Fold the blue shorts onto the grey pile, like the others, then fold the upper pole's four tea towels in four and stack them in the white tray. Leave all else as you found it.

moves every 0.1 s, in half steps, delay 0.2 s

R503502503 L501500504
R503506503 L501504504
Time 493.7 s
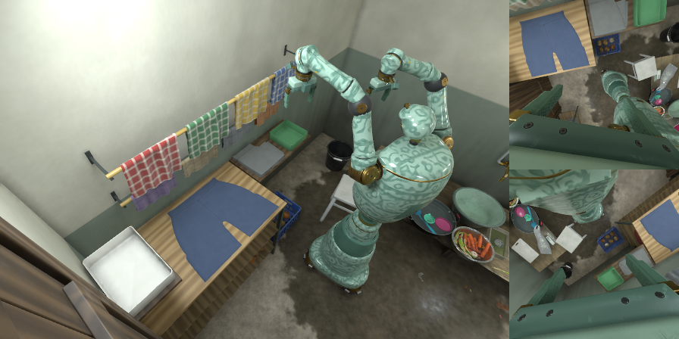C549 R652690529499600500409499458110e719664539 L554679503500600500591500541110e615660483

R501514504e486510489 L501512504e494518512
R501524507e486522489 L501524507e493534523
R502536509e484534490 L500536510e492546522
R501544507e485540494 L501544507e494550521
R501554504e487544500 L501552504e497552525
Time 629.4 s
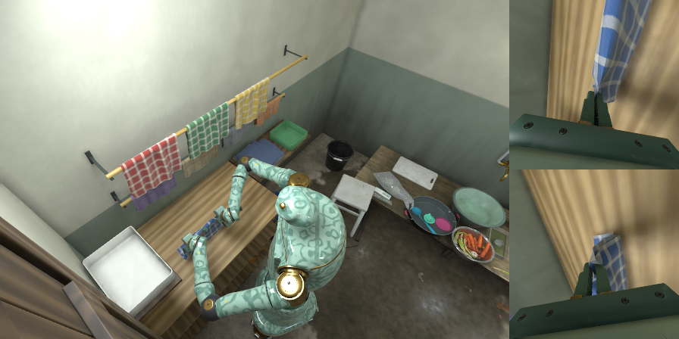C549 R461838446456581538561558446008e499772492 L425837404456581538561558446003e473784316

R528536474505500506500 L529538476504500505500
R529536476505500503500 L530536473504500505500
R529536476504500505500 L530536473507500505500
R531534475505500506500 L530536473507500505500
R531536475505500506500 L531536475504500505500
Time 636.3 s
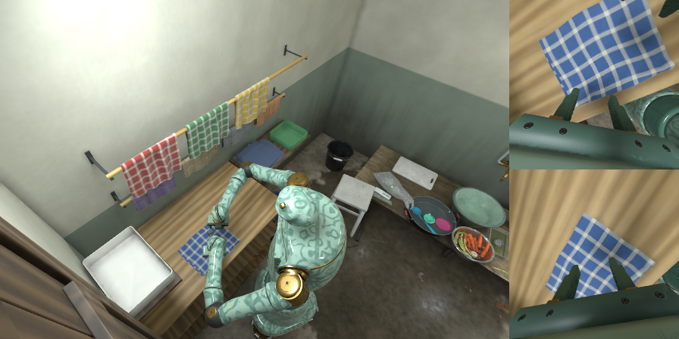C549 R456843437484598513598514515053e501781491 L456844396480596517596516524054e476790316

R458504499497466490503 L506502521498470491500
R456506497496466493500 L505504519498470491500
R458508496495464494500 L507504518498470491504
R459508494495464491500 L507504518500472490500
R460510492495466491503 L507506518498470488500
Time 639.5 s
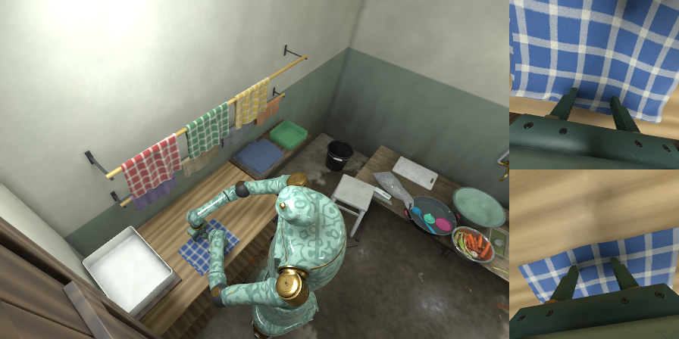C549 R434865433500600500566500575059e495792466 L463864405496600504566500575061e478797333

R501506502 L500506500
R501506502
R500506500 L501504502500500500497
R502504499 L500504500
R502506499 L500506500
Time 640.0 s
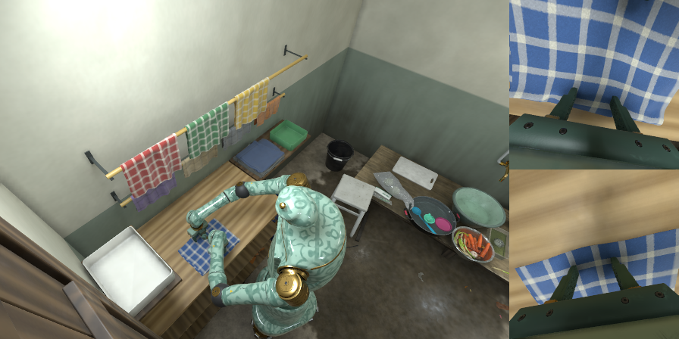C549 R434867433500600500566500575059e495793466 L463865405496600504566500575061e479798334

L500506500
hold
hold
hold
R500504500500500500490 L500504500500500500493
R500504500500500500490
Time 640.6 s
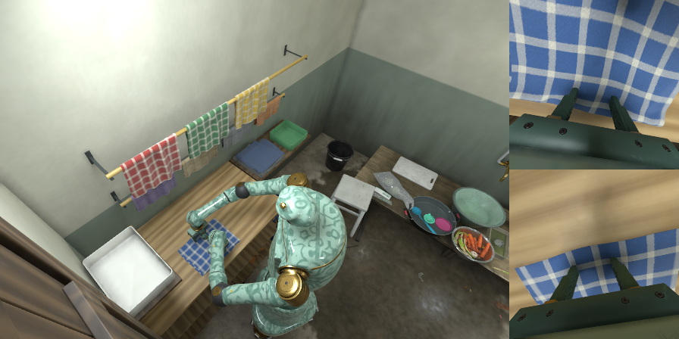C549 R434867433500600500566500575059e495793465 L463866405496600503566500575058e479798334

L500504500502500499500
R502506499499500498503
R502506499499500498495 L503504500502500499493
R501504502500500500490
hold
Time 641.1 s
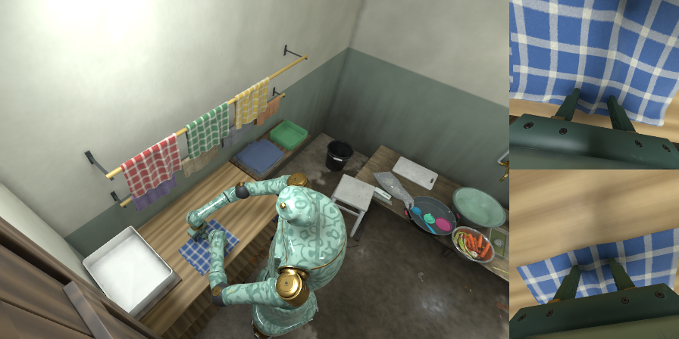C549 R434867432500600500566500575051e495793465 L463866405496600503566500575044e479798334

R501506502500500500504
R501506502500500500496 L503506500502500499493
hold
hold
L501504502
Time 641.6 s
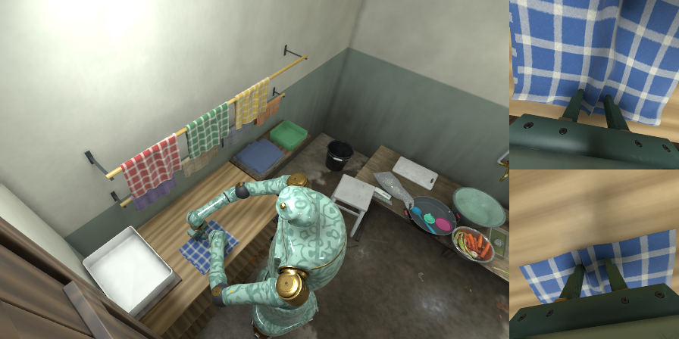C549 R434867433500600500566500575039e495793465 L463866405495600504566500575038e479798334

R500506500500500500490 L501504502499500498493
R500504500500500500490
R501504502500500500504 L503504500502500499500
R501506502
R501506502500500500490 L502506499502500499493
R501506502500500500490
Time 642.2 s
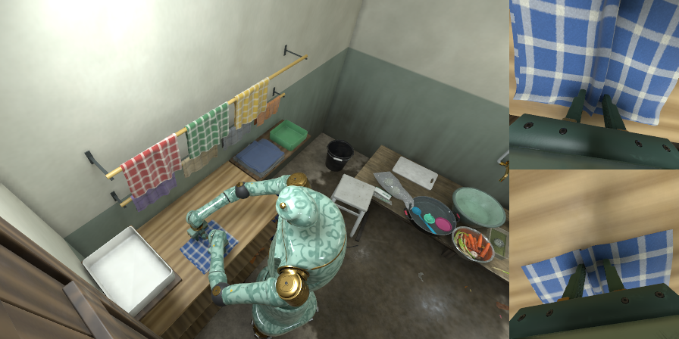C549 R434867433500600500566500575033e495793465 L463866405496600503566500575031e479798334

L501504502500500500500
R500506500500500500503
R500504500500500500494 L501506502500500500493
R501506502500500500490
L502504499
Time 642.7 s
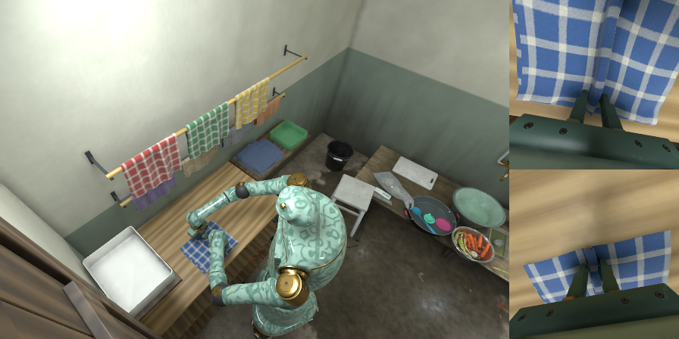C549 R434867432500600500566500575024e495793465 L463866405496600503566500575018e479798334

R501506502500500500503
R501506502500500500495 L500506500502500499492
hold
L500504500
hold
